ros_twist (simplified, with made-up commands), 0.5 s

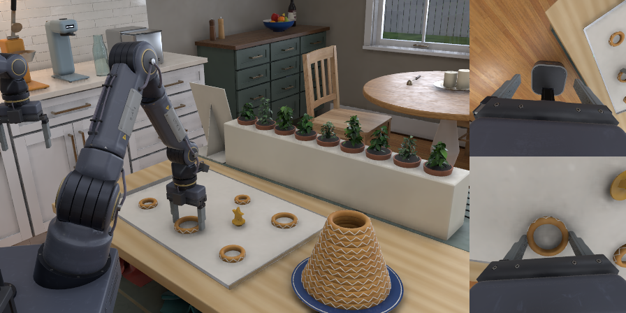R 382 -391 22, 0 0 -100, -58 -82 0, 83. L 443 49 275, 0 0 -100, 0 -100 0, 110. Base. Camera -877 -462 728, 93 -5 -37, -8 -100 -4

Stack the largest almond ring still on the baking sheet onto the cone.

right_twist: {linear: {x: -0.065, y: -0.073, z: 0.138}, angular: {x: 0.00, y: 0.00, z: 0.00}}
right_gripper: {position: 0.073}
left_twist: {linear: {x: 0.000, y: 0.000, z: 0.000}, angular: {x: 0.00, y: 0.00, z: 0.00}}
left_gripper: {position: 0.110}
cmd_vel: {linear: {x: 0.000, y: 0.000}, angular: {z: 0.000}}
